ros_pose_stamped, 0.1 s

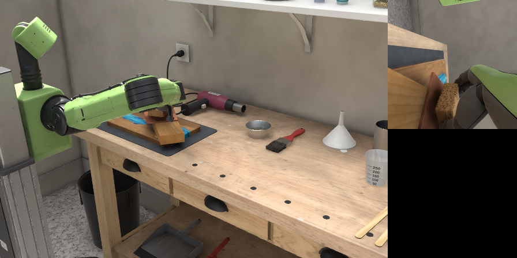R 437 -189 104, 66 39 -64, -42 90 12, 63, tips 15 13 125, 21 97 126, 4 85 127, -12 86 121. Camera -652 -1380 739, 67 62 -41, 67 -74 -4
pose: {position: {x: 0.4369, y: -0.1888, z: 0.1036}, orientation: {x: -0.170, y: 0.889, z: 0.143, w: 0.400}}
gripper: {position: 0.0630}
thumb: {thumb_x: 0.0151, thumb_y: 0.0130, thumb_z: 0.1246}
index: {index_x: 0.0206, index_y: 0.0970, index_z: 0.1256}
middle: {middle_x: 0.0039, middle_y: 0.0849, middle_z: 0.1266}
ring: {ring_x: -0.0122, ring_y: 0.0858, ring_z: 0.1215}

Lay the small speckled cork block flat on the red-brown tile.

pose: {position: {x: 0.4367, y: -0.1890, z: 0.0953}, orientation: {x: -0.169, y: 0.889, z: 0.143, w: 0.401}}
gripper: {position: 0.0483}
thumb: {thumb_x: 0.0130, thumb_y: 0.0349, thumb_z: 0.1207}
index: {index_x: 0.0207, index_y: 0.0971, index_z: 0.1252}
middle: {middle_x: 0.0047, middle_y: 0.0638, middle_z: 0.1216}
ring: {ring_x: -0.0122, ring_y: 0.0856, ring_z: 0.1215}
